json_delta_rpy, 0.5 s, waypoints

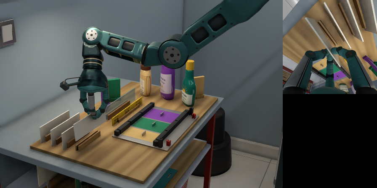R 568 -123 970, -2 -4 -100, -12 -99 4, 0, tips 0 -7 151, 10 6 151, -6 3 151. Base. Camera 489 1038 1519, -6 -92 -38, -100 6 0

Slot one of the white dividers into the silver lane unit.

{"arm": {"position": {"x": -65.8, "y": 8.7, "z": 18.2}, "rotation": {"roll": -6.7, "pitch": -0.8, "yaw": -34.0}, "grip": 0.07, "thumb": {"thumb_x": 0.0, "thumb_y": 16.6, "thumb_z": -10.0}, "index": {"index_x": -21.5, "index_y": -12.5, "index_z": -15.0}, "middle": {"middle_x": 21.0, "middle_y": -12.0, "middle_z": -16.1}}, "base": {"forward": 0.1, "left": 0.0, "turn_left": 0.0}}
